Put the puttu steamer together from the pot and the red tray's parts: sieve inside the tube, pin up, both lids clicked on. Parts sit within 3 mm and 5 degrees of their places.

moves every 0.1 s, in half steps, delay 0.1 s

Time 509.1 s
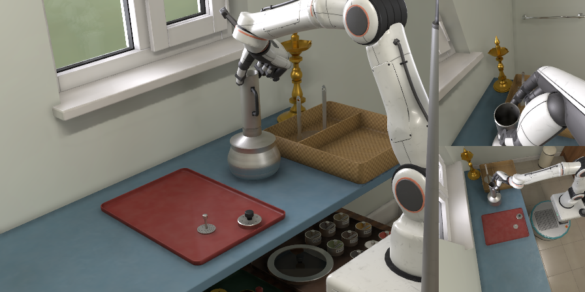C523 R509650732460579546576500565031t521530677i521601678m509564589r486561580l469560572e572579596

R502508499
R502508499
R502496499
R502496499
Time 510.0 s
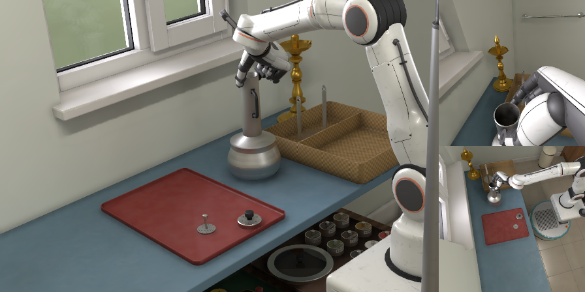C523 R509652732460579546576500565031t521530677i521601678m509564589r486561580l469560572e572579596

Rt500510498i501491498
Rt501500500i499500500
R501494497t500499500i499501500
Rt501498500i500501500
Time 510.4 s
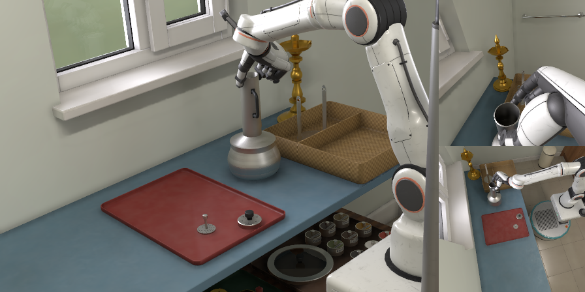C523 R509651732460579546576500565034t521528677i520603678m509564589r486561580l469560572e572579596

Rt500498500i500502500
Rt500496500i500504500m500500501r500500501l500500501
Rt501491500i501510500m500499507r500500504l500500504
Rt501488500i501512500m500497510r500499506l501497507
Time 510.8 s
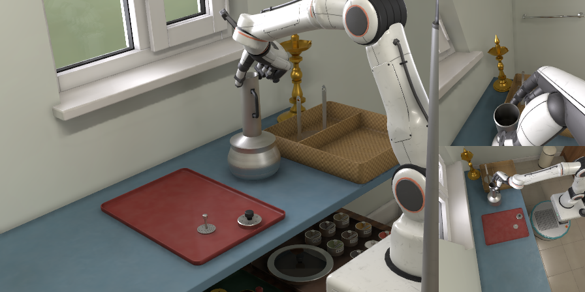C523 R509651732460579546576500565038t521525677i520606678m509564590r486561580l468560573e572579596

Rm500498511r500497510l502496508
Rt500496500m500500508l501497506
Rm500501506r500499503l500500502
R502496499t499505500i500498500r500499504l501500503
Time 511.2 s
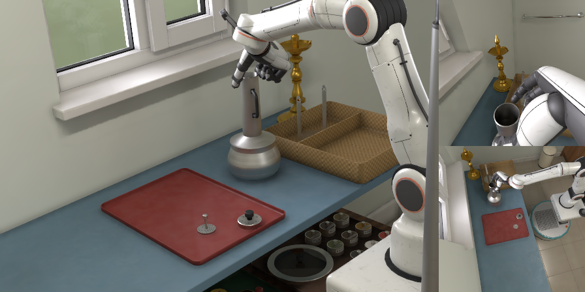C523 R509651732460579546576500565053t522515677i521617678m509562603r486558590l469556582e572579596

R502484499t500511500i500492500
R503468497t500512500i500488500l501499503
R499450489t500511500i500488500
R492436477500498500500t500510500i500488500
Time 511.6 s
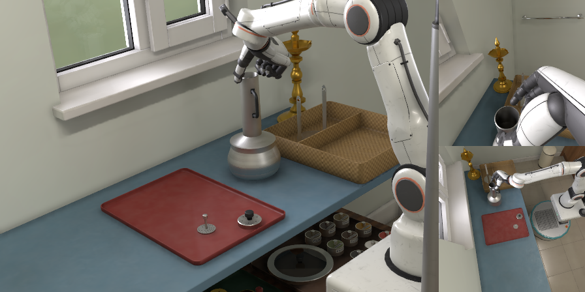C523 R509645731460579546576500565035t521528677i521606678m509562605r486557594l470555585e573578595

R480446452499496498500t500499500i500499500
R468472425499496498500t501507499i501491499m500500498r500500498l500500498
R461498410499494498500t500502500i500496500m500500501r499500500l501500500
R459518402497492497500t500504500r500500501
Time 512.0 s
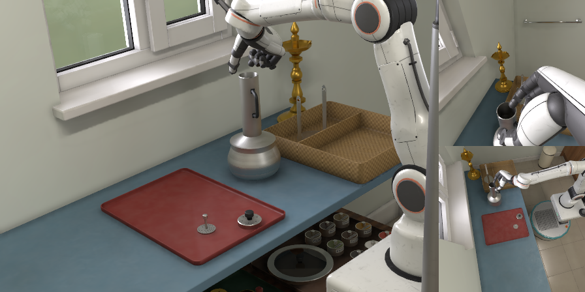C523 R502638716460580545574499568024t522534676i522597678m509562604r486557593l470555584e576575586

R461534406497492497500t500504499i500497499m500500501r500500501
R460542408497492497500t501515497i502486497m500500496r500501496l500501497
R461550406495490498500t500501500i500499500m499500500r500500499l500501500
R464552411495490498500t500504500i500496500m500500499r500500498l500500499
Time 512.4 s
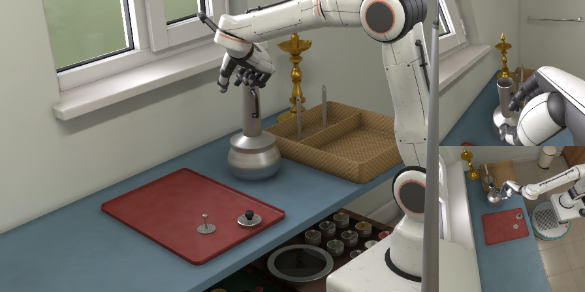C523 R494647696459581541569499572011t522543675i523589676m509562603r486557592l470556583e578573579

R464558413494490496500t499492502i498508502m500500503r500500502l500499502
R464562417496490495500i499505501
R466568421497490497500
R469570422495488498500
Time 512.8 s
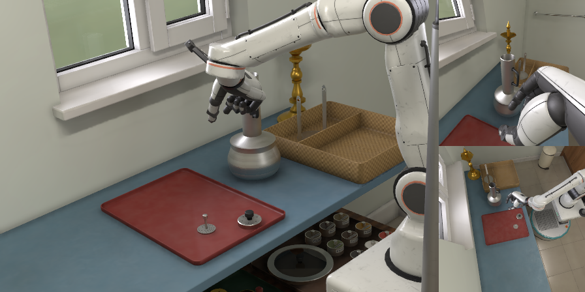C523 R486660677459583537564499576022t521536677i522596678m509562606r486557593l469555585e577573576

R470574426494490496500
R472576429495490498500
R472582434495490498500
R476584438497492497500
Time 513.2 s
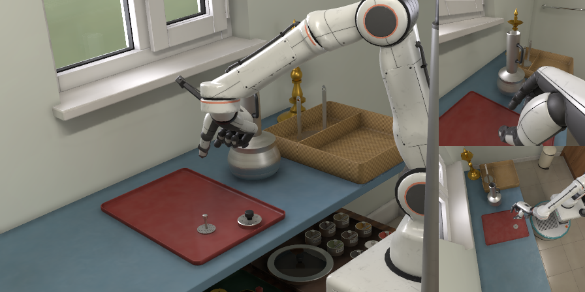C523 R479678661458585531559499581022t521536677i522597678m509562606r486557593l469555585e572574576

R478590446497492497500
R481594454497492499500
R489590466
R494578477497498499500
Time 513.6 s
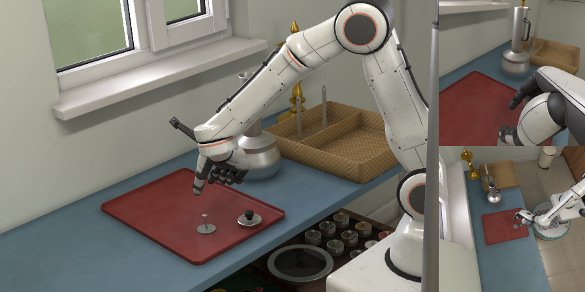C523 R475698650458586529555499583022t521535677i522597678m509562606r486557593l469555585e560578577

R497560488
R500544496498498501500
R502522499
hold
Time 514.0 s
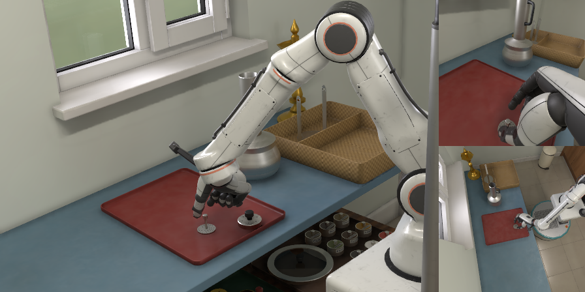C523 R474709649458586528555500584022t521535677i522597678m509562606r486557593l469555585e554581579

hold
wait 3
R503498501
hold
hold
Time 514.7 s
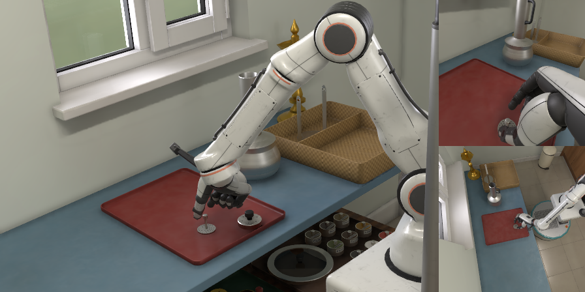C523 R474709649458587527555500584022t521535677i522597678m509562606r486557593l469555585e554581579

R504504500t500504500i500498500
R504512500t500507500i500495500
R503518501t500507500
R503522501t500506500i500495500
R503518501t500505500i500495500
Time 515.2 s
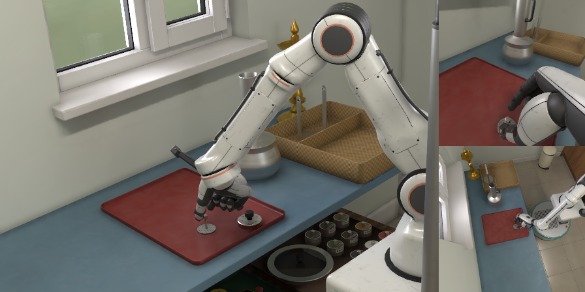C523 R474711649458587527554500584015t521541677i522593678m509562606r486557593l469555585e553582580

R504512500t500505500i500495500
Rt500505500i500494500
Rt500505500i500494500
R502498499t500505500i501494500
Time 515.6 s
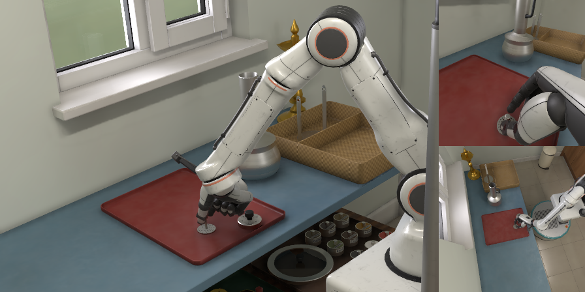C523 R474714649458586527555500584004t521548677i522586678m509562606r486557593l469555585e551583580

Rt500505500i501494500
Rt500505500i501494500
Rt500504498i500495498m500500499
Rt500509496i501490496m500500496r500500497l501501497
